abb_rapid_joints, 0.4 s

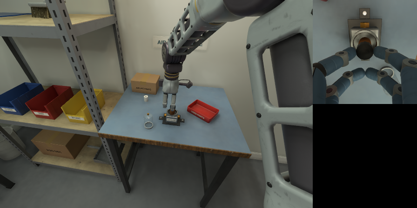R joints -23 31 96 1 52 -158, 844 229 96, 1 1 -100, -100 -1 -1, 25, tips 18 -20 147, 18 21 147, -18 8 142, -18 -8 142. Torso joints 320. Camera 325 204 505, 78 13 -61, 16 -99 0
MoveAbsJ [-22.9,31.4,95.6,0.7,52.4,-158.2], vmax, fine, tool0;
g_MoveTo 25.3;
Set_thumb [18.3,-20.2,146.8];
Set_index [18.4,21.1,147.3];
Set_middle [-18.4,7.8,142.4];
Set_ring [-18.4,-7.7,142.4];
Set_torso [319.9];

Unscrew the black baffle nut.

MoveAbsJ [-22.1,32.6,93.4,0.3,53.4,-113.1], vmax, fine, tool0;
g_MoveTo 35.7;
Set_thumb [18.3,-25.8,145.9];
Set_index [18.4,25.0,146.3];
Set_middle [-18.4,22.5,145.5];
Set_ring [-18.4,-22.3,145.6];
